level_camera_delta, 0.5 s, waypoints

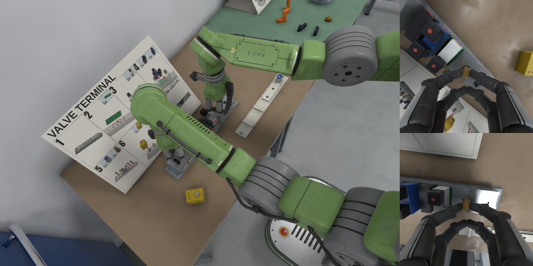R -43 636 442, 2 100 -4, 49 3 87, 9, tips 18 -13 146, 18 13 146, -18 6 146, -18 -5 146. L -190 635 301, -2 100 1, 13 2 -99, 9, tips 19 11 146, 18 -14 147, -18 -4 146, -18 7 146. Base. Camera 699, -16 86 48, 98 18 0

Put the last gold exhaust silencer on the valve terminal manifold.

R500498501500498501502t500498500i500502500m500502500r500499500 L501498500500498500502t500502500i500498500m500498500r500502500 B500500500
